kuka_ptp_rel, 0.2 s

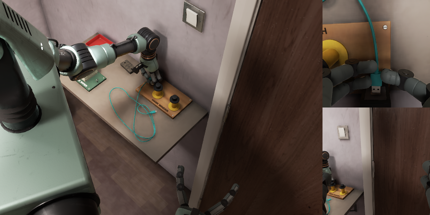R joints -32 9 126 99 -40 0, 411 -94 335, 70 71 7, 71 -70 4, 126, tips 0 -75 146, 12 74 147, -12 74 147. L joints 21 31 51 31 -76 -91, 482 518 36, 2 -2 -100, -34 94 -2, 7, tips 0 14 129, 12 -7 131, -12 -13 130. Torso joints 882. Base. Camera 134 -403 1195, 24 54 -81, 93 -37 2

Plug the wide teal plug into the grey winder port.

L: PTP_REL {A1 0.49, A2 -0.13, A3 -0.71, A4 -0.21, A5 0.19, A6 -0.25}
L: GRIP(0.0)
